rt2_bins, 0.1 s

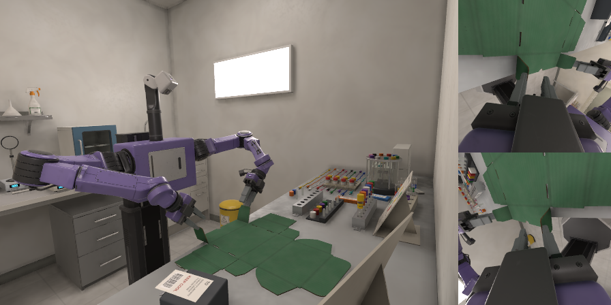R 400 -94 887, 9 69 -72, -6 -72 -70, 32. L 426 164 888, -5 -69 -72, -8 -71 70, 32. Base. Camera 1050 -680 1262, -63 76 -14, 77 64 -4

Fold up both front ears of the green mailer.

0 129 138 124 116 129 127 181 127 118 123 140 126 127 180 128 128 128
